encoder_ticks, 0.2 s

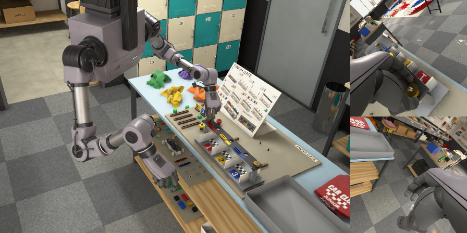R joints 9 18 125 16 -96 10, 481 -330 324, 0 0 -100, 100 0 0, 43, tips 15 18 124, 23 76 125, 5 76 125, -11 40 65, -27 38 59. L joints -23 47 120 60 -57 -31, 346 352 170, -2 1 -100, -68 73 2, 31, tips 15 -24 124, 22 -69 125, 5 -69 125, -12 -42 57, -28 -39 52. Torso joints 783. Base. Camera 907 -1070 1203, -39 73 -57, 87 50 4
2155,2256,3465,2233,959,2166,43,15,18,124,23,76,125,5,76,125,-11,40,65,-27,38,59,1783,2582,3414,2733,1403,1695,31,15,-24,124,22,-69,125,5,-69,125,-12,-42,57,-28,-39,52,783,0,0,2048

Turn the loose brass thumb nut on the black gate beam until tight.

2156,2255,3465,2231,959,2165,42,15,18,124,23,76,125,5,76,125,-12,40,65,-27,38,59,1730,2461,3463,2404,1432,2056,31,15,-23,124,22,-70,125,5,-70,125,-12,-41,62,-28,-38,57,783,0,0,2048
